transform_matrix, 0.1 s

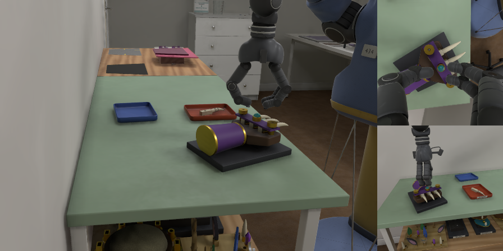R 717 28 937, -1 0 -100, -84 55 1, 27, tips 0 -25 159, 15 24 160, -15 24 160. Camera 1366 749 1225, -49 -80 -34, -86 51 3
matrix: -0.545 -0.838 -0.011 0.717 -0.838 0.545 0.000 0.028 0.006 0.009 -1.000 0.937; gripper: 0.027; thumb: 0.000 -0.025 0.159; index: 0.015 0.024 0.160; middle: -0.015 0.024 0.160

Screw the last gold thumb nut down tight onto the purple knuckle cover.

matrix: -0.248 -0.969 -0.013 0.717 -0.969 0.248 -0.001 0.017 0.004 0.012 -1.000 0.937; gripper: 0.026
